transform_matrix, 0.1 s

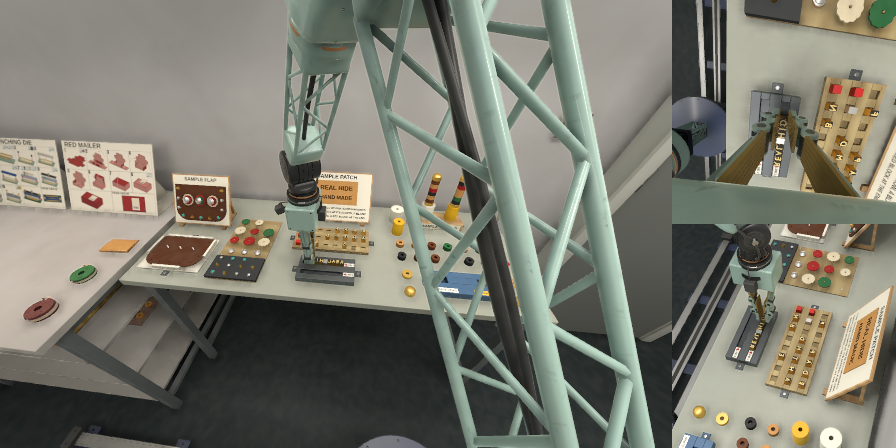R 594 368 56, 0 0 -100, 100 0 0, 16. Camera 64 219 660, 76 8 -65, 11 -99 0
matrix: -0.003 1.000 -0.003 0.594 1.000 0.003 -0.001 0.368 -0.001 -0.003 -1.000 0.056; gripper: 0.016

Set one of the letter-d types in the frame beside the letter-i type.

matrix: -0.003 1.000 -0.003 0.595 1.000 0.003 -0.002 0.366 -0.002 -0.003 -1.000 0.051; gripper: 0.014
